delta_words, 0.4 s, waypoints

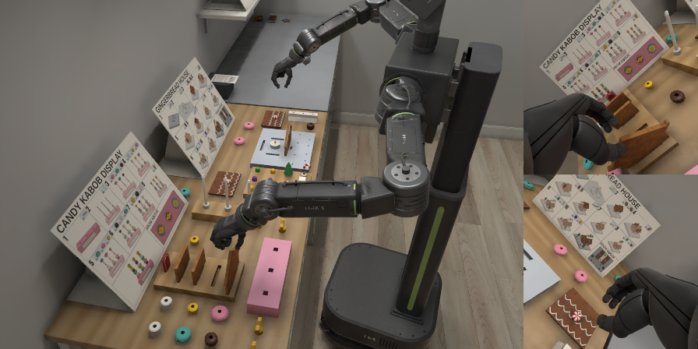R 72 806 1604, 0 100 0, -100 0 7, 17, tips 13 25 104, 20 54 105, 5 54 105, -8 34 56, -18 33 50. L -88 820 765, 0 100 0, 98 0 -20, 24, tips 13 -21 104, 20 -58 105, 5 -57 105, -8 -34 56, -18 -33 50. Base. Camera 969, -1 62 79, 100 1 0

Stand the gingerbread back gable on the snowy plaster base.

R right 0 open 1t500500500m500501499r500500500l500500500 L down 22 close 7t500496500i500501500m500501500r500500499l500500500
